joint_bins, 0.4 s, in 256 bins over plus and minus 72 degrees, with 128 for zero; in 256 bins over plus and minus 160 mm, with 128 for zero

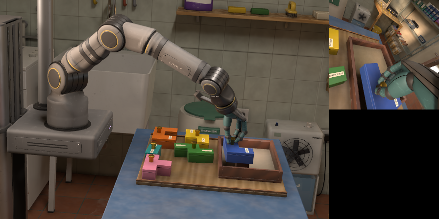R joints 38 44 26 76 16 47 -69, 583 -103 106, -5 -1 -100, 78 62 -5, 6, tips 13 29 105, 19 47 102, 4 49 100. Torso joints 574. Base. Camera 495 -1647 657, -7 95 -29, 99 9 6

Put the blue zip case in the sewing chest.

126 123 126 136 127 120 132 0 128 128 128 128 128 128 128 128 128 128 128 128 128
